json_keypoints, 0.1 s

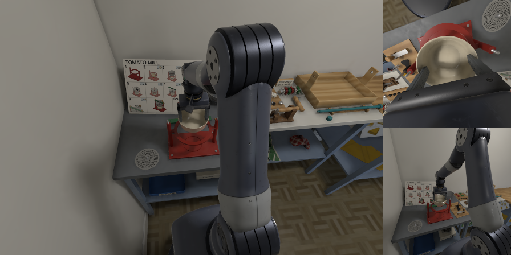R 518 20 205, 0 0 -100, 10 100 0, 98. Base. Head -12 51. Camera 16 137 777, 62 -13 -78, -21 -98 0
{"arm": {"points": [518.0, 20.4, 325.5, 512.6, -38.4, 205.5, 524.0, 79.0, 205.4]}, "base": [0.0, 0.0, 0.000], "head": [-0.213, 0.889]}

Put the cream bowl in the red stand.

{"arm": {"points": [517.7, 21.1, 309.9, 512.1, -40.7, 190.0, 524.0, 82.7, 189.9]}, "base": [0.1, 0.1, 0.000], "head": [-0.211, 0.889]}
